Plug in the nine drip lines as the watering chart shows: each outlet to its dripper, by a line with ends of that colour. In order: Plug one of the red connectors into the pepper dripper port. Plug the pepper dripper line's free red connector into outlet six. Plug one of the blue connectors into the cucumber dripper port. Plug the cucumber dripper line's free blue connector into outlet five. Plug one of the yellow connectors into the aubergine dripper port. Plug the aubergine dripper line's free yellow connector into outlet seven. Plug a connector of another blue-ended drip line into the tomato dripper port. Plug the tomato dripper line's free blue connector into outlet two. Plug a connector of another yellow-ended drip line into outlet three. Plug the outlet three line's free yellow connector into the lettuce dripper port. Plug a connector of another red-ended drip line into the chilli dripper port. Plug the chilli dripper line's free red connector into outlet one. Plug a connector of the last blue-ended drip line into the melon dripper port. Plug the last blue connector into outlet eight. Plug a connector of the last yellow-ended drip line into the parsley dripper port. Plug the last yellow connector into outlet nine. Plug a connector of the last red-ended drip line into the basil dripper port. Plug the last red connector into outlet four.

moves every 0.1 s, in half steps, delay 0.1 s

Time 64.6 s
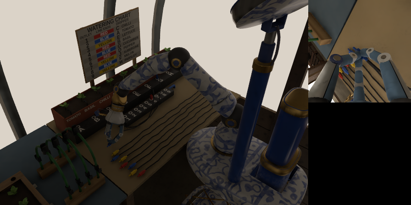C538 R446741489476586454549551571002t500496644i511503646m489503647e524643504

R550430574557476516500t500510494i480491487m520491487
R555442582561476518500t500511493i479491486m521490486
R559454586560476520500t500511493i478490485m522490485
R562468590557474521500
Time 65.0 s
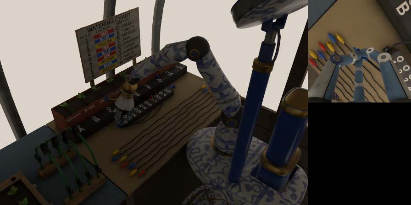C538 R457728506468594489529521593002t500496644i511503646m489504647e540626493

R563480596555476517500
R564486598553478516500t500511493
R564488598550478512500
R566488599549480507500
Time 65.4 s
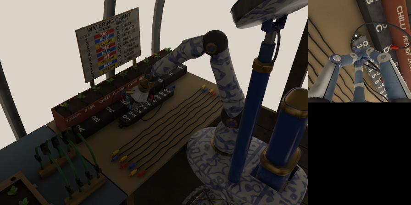C538 R470723528454586519511484598001t500497644i511503646m490504647e555618489

R566490599548484504500
R560494596545488498500
R553502590543492492500
R537520576543494485500
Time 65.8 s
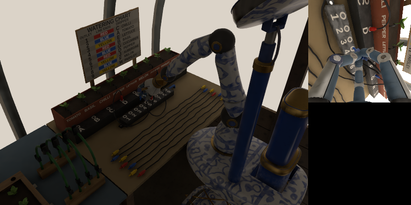C538 R483721550449575542500452588001t500497644i511503646m490504647e561616488

R524536564542496482500
R507552548538500478500
R495562534534504476500
R490558522530504476500
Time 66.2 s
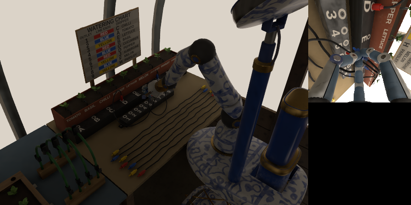C538 R488730563458567561489430570001t500497644i511503646m490504647e543623481

R491548516522506478500
R492532509513506485500
R495520504508506491500
R499508502503504495500
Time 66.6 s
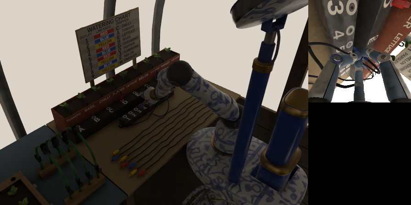C538 R487739566469563571481423561001t500497644i511503646m490504647e522639470

hold
hold
R502506501498500503500
R503510502498500508500
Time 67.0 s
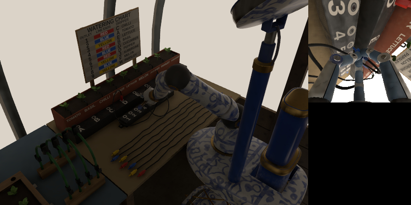C538 R487740566471563572481423560001t500497644i511503646m490504647e520641467

R503512502498500508500
R503516499
R503518499499500502500
R502516501
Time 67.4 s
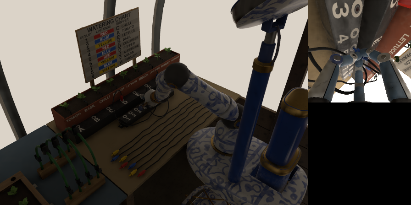C538 R487743567468563571484423561001t500497643i511503646m490504647e519641471

R500514500
R500512500
R500508500
hold
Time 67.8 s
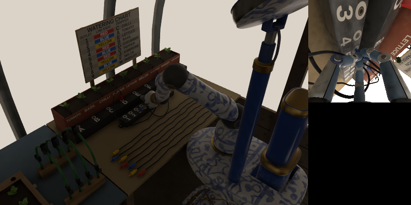C538 R487745566468562571485422561000t500499642i511503647m490505647e518643471

hold
hold
R502502501t500508495
R502500501497500498500t500502498i483493490m516491490
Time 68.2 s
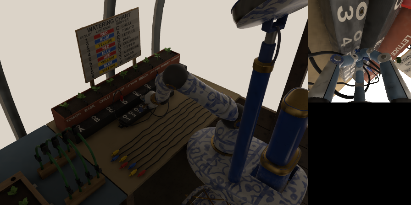C538 R487745566468562571485422561000t500499642i511503647m490505647e518643471

R502496501491500495500t500492502i495500496m504498496
R503490499487498490500t500484504i503505500m495503500
R500478500479496484500i504507500m494505500
R497470505472496480500i504507501m494506501
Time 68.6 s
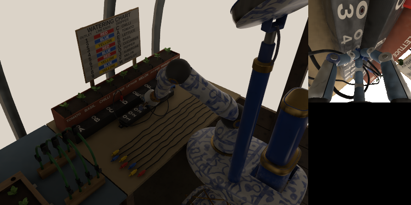C538 R487744566471569566480428567010t500488645i512505646m488505646e521639474

R498478512471496479500i503503501m495505501
R497488514474496481500t500499500
R500494509485498489500
R501498503
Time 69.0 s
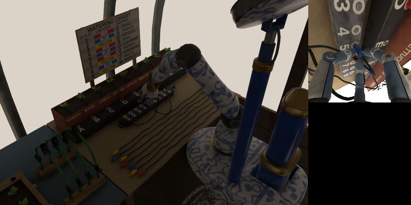C538 R487740568480584550469446578022t500483646i516510647m483511647e531631487

hold
Rm501499500
hold
Ri495496500m504497501
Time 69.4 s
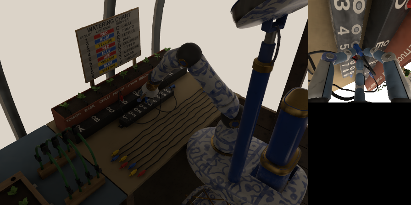C538 R487740568480585550469447579022t500482646i516510647m483510647e532630489

Ri490494495m510494495
Ri490494495m510494495
Ri490494494m510494494
Ri490495494m510495494
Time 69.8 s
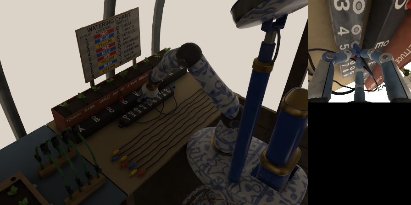C538 R487740568480585550469447579011t500482646i510505644m490505644e532630489

Rm510495494
Ri490497494
Rm509497495
Ri490498495
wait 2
R499510502
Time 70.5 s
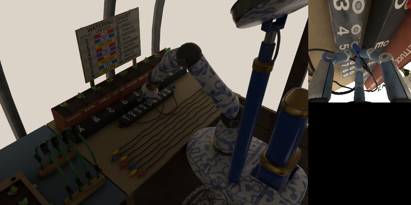C538 R487740568480585550469447579009t500482646i510503644m491504643e532630489

R496522502
R497528501
R500530500
R502528501i495497498
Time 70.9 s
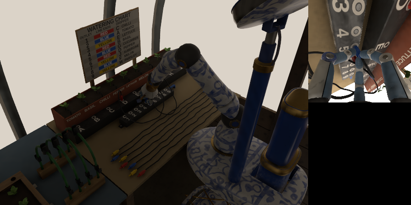C538 R486742568480584550469446578010t500482646i508505643m490505643e531632489

R502524501m507497497
R502524501
R501524503
R500522504
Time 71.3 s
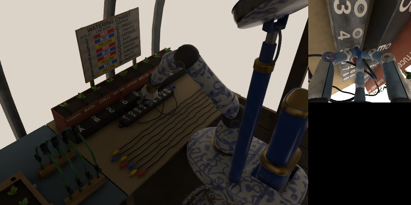C538 R486743568479584550469446578011t500482646i509507642m491507642e530632490

hold
R499522506
R499520506
R500512504
R501502503
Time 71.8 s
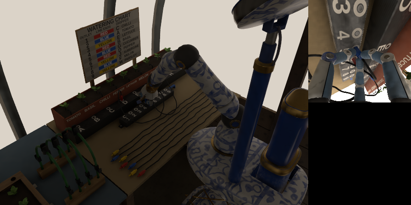C538 R486743568480584550469446578011t500482646i509506642m491506642e530633490

R501492503
R501486503498500499500
Ri493499497m506499498
R500494500i492500497m505499498
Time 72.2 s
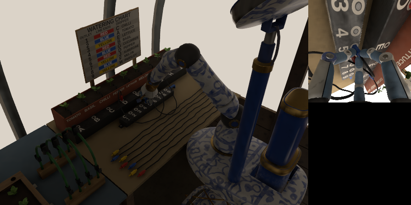C538 R486741569480585549468447579009t500482646i511503644m492503643e531632490

Rm504499499
hold
Ri493499497
hold
Rt500495500i511509503m488510503
R502502501t500489500i518514503m480515503
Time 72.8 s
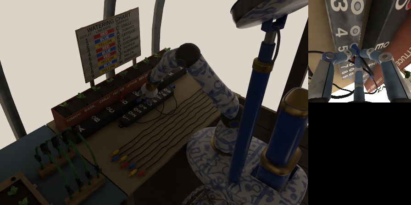C538 R486741569480585549468447579009t500482646i510503644m491503644e531631490

R503504499t500489500i522516502m478516502
R502504497t500492500i511507501m489507501
R501500494i502501500m494503501
R506494490
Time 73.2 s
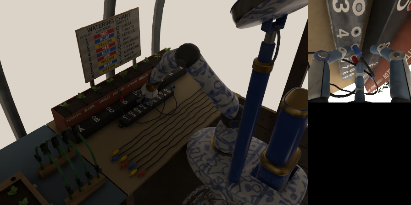C538 R486742568480585549468447579046t500471646i529517647m474516646e531631490

R512486479500498500500i498498500
R518480469499496497500
R526472466498490492500m501499500
R537464471495482484500m502499500
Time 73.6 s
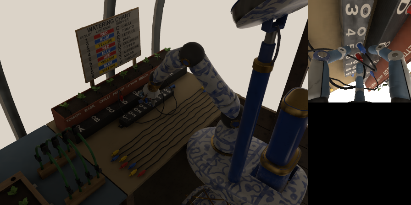C538 R489738563480585548466448578046t500470646i526515647m472517647e534628486

R549458479494472474500
R560456492494464467500m502499500
R566458505492458461500
R569462516494454458500
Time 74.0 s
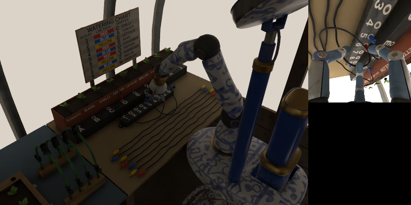C538 R501729559488590541438461568045t500470646i526515647m474515647e547621486

R567474524495454456500
R566488533497456457500
R564500545499458458500
R563512552499460458500
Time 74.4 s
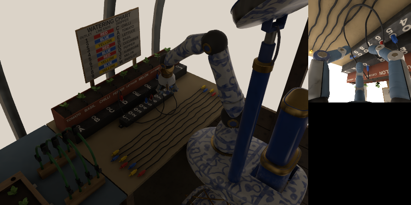C538 R516725565503593537410487542044t500470646i526515647m474515647e555618490

R561518555499462458500
R562518556499464461500
R562518556498464462500
R561520555495464460500
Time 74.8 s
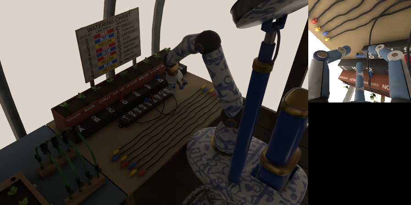C538 R530728577520590539402516513044t500470646i526515647m474515647e550622496

R561520555493464459500
R561518555492464461500
R561518555488464461500
R561518555485462462500
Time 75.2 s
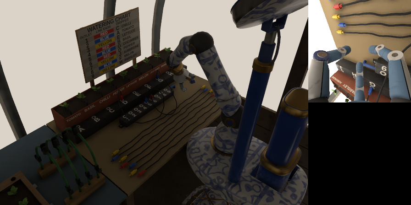C538 R545733590535584541412545484044t500470646i526515647m474515647e546627505

R562520556482462462500
R563522554480462463500
R557528553479464468500
R556534550479466472500
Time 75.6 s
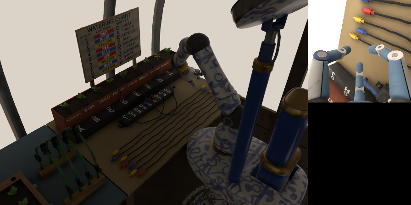C538 R559737602546579541437562453044t500470646i526515647m474515647e544633516

R551536545482472478500
R543536538485480487500
R533530528489486491500
R521522519491492495500
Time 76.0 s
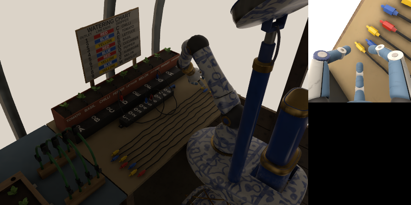C538 R570745611550577539456561434044t500470646i526515647m474515647e546640528

R511512509495496497500
R504504505
hold
hold
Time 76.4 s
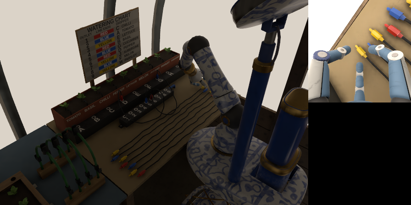C538 R572748613550577538460560431044t500470646i526515647m474515647e547643531

R503508506502504501500t500502500i497498500m503498500
R506516513500508500500t500504500i495497500m505497500
R507524516500508500500t500504500
R506530513500506500500t500504501i495497500m505497500
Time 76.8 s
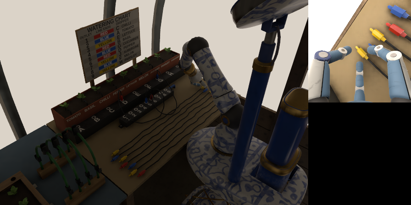C538 R573750615552577536457560433038t500472646i523513647m477513647e547645533

R504524509500504500500t500504501i495497500m505497500
R502516504t500505500i495497500m505497500
Rt500506500i495498500m505497500
R501504498t500506499i496498500m504499500
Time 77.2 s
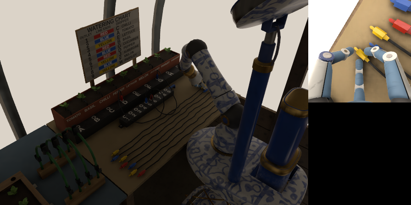C538 R573755617553577535455560434024t500478647i517509646m483508646e546650537

Rt500506500i496498500m504499500
R500502500t500505500i496498500m504499500
Rt500505500i495498500m504499500
Rt500505500i500501500m500502500
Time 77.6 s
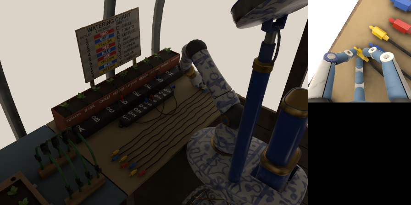C538 R573755617553577535455560434014t500485647i514507647m487506646e546650537

Rt500505500m499502500
Rt500505500
Rt500505500
Rt500503499i495499498m503499499
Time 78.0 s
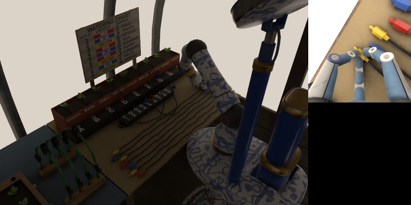C538 R573755617553577535455560434011t500490647i515507647m487506646e546650537

Rt500505497i491496496m508497497
Rt500505497i490495496m509496497
Rt500505497
R500500500i492497497m506499498
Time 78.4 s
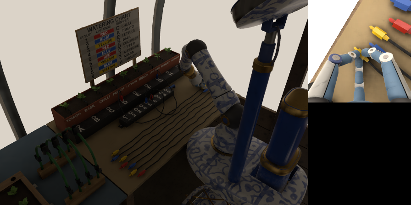C538 R573755617553577535455560434006t500492646i512506646m489504646e546650537

R500494500
R500484500502502501500
R497468505503506506500t500503499m506498497
R493456512503512515500i492497496m507497496
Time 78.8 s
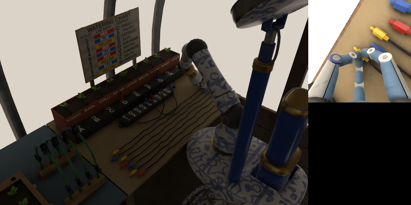C538 R573753617552578535454560435004t500495645i511505646m489505646e546649536

R487446518507520525500t500504498i491496495m509497495
R481442526513526535500i490496495m510496495
R477442533517530544500t500505497i489495494m511496494
R475442536518534549500t500506497i487495493m512495493
